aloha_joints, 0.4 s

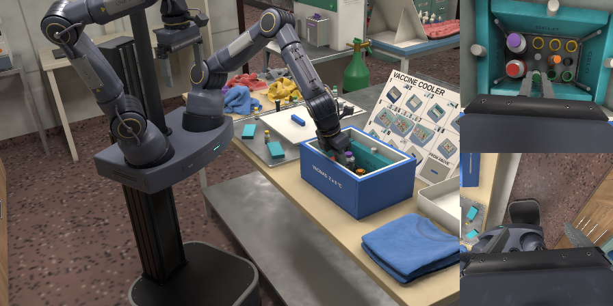R joints -52 -2 -24 85 -19 105 24, 331 -202 504, 0 0 -100, 0 -100 0, 110. L joints -6 56 3 81 -55 54 107, 585 188 111, 15 30 -94, 89 -46 0, 15. Torso joints 581. Base. Camera 1124 -1027 883, -56 68 -48, 80 59 -10
[-0.111, 0.977, 0.056, 1.408, -0.953, 0.937, 1.867, 0.14, -0.900, -0.028, -0.419, 1.488, -0.332, 1.833, 0.421, 1.00, 0.581, 0.000, 0.000, 0.000]

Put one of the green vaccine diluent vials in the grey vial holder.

[-0.109, 0.988, 0.050, 1.407, -0.958, 0.925, 1.872, 0.00, -0.900, -0.028, -0.419, 1.488, -0.332, 1.833, 0.421, 1.00, 0.581, 0.000, 0.000, 0.000]
